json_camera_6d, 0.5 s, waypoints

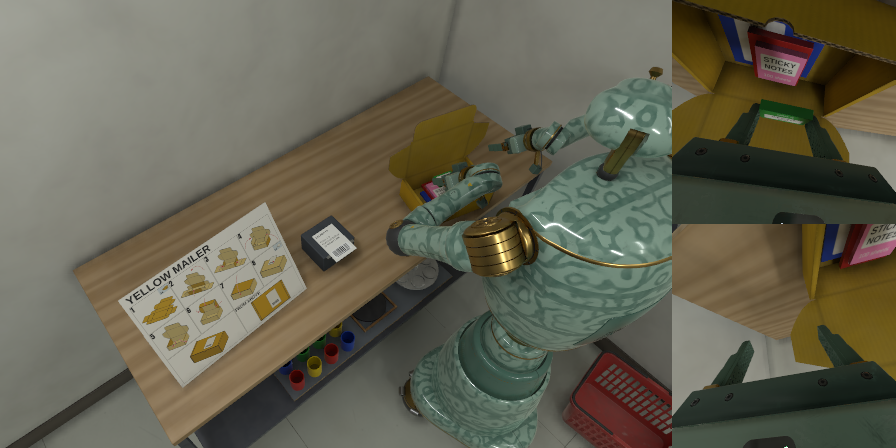R 529 -254 1531, -31 -10 95, -90 34 -26, 90. L 341 -144 1519, -31 -10 95, -91 34 -26, 63. Base. Camera 2057, 1 -60 -80
{"right": {"position": [0.529, -0.254, 1.531], "rotation": [0.293, 0.937, 0.191, -0.904, 0.336, -0.264], "gripper": 0.090}, "left": {"position": [0.341, -0.144, 1.519], "rotation": [0.296, 0.935, 0.195, -0.905, 0.339, -0.256], "gripper": 0.063}, "base": [0.000, 0.000, 0.000]}

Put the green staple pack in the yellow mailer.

{"right": {"position": [0.529, -0.254, 1.532], "rotation": [0.293, 0.937, 0.191, -0.905, 0.336, -0.260], "gripper": 0.090}, "left": {"position": [0.359, -0.147, 1.526], "rotation": [0.296, 0.935, 0.197, -0.907, 0.340, -0.251], "gripper": 0.061}, "base": [0.000, 0.000, 0.000]}
